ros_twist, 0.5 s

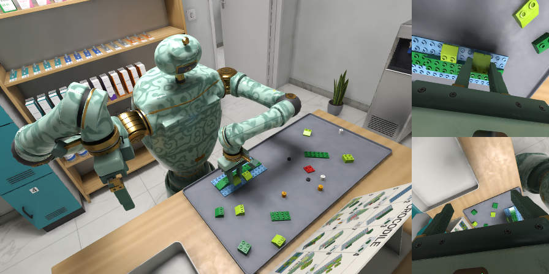R 440 -365 1152, -1 -1 -100, -96 29 0, 110. L 413 -9 861, 0 0 -100, -8 -100 0, 30. Base. Camera 855 -390 1542, -66 42 -62, 61 78 -13

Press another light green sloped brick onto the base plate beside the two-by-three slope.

right_twist: {linear: {x: 0.000, y: 0.000, z: 0.000}, angular: {x: 0.00, y: 0.00, z: 0.00}}
right_gripper: {position: 0.110}
left_twist: {linear: {x: 0.001, y: -0.001, z: -0.029}, angular: {x: 0.00, y: 0.00, z: 0.00}}
left_gripper: {position: 0.021}
cmd_vel: {linear: {x: 0.000, y: 0.000}, angular: {z: 0.000}}
